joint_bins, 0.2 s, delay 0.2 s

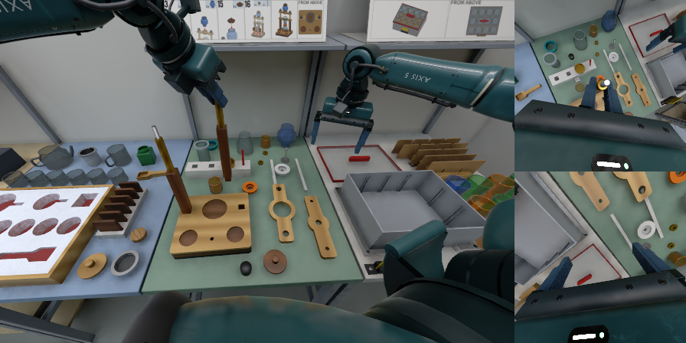R joints 116 72 -112 96 -82 92 -112, 440 -419 961, 0 0 -100, 70 71 0, 110. L joints 116 9 -95 80 -74 59 17, 516 -116 1109, 33 -48 -81, -83 -56 -1, 15. Torso joints 337. Base. Head -23 42. Camera 106 -33 1271, 68 -29 -67, -39 -92 0

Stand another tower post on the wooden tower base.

128 128 128 128 128 128 128 255 129 129 125 145 120 121 145 0 128 128 128 128 128 128
